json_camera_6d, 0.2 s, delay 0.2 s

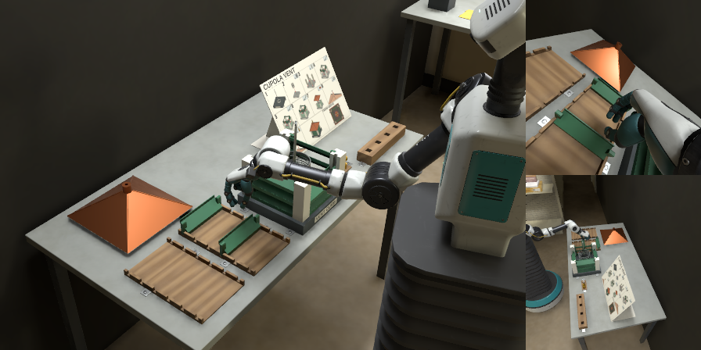R -73 83 1773, -4 87 49, -87 -27 40, 14, tips 15 32 124, 24 62 125, 6 62 125, -10 40 66, -21 39 59. Base. Camera 1222, 1 -81 -58
{"arm": {"position": [-0.073, 0.083, 1.773], "rotation": [-0.484, 0.411, -0.773, -0.874, -0.271, 0.403], "gripper": 0.014, "thumb": [0.015, 0.032, 0.124], "index": [0.024, 0.062, 0.125], "middle": [0.006, 0.062, 0.125], "ring": [-0.010, 0.040, 0.066], "little": [-0.021, 0.039, 0.059]}, "base": [0.000, 0.000, 0.000]}

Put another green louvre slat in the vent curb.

{"arm": {"position": [-0.078, 0.129, 1.776], "rotation": [-0.556, 0.359, -0.750, -0.826, -0.333, 0.454], "gripper": 0.014, "thumb": [0.015, 0.032, 0.124], "index": [0.024, 0.062, 0.125], "middle": [0.006, 0.062, 0.125], "ring": [-0.010, 0.040, 0.066], "little": [-0.021, 0.039, 0.059]}, "base": [0.000, 0.000, 0.000]}
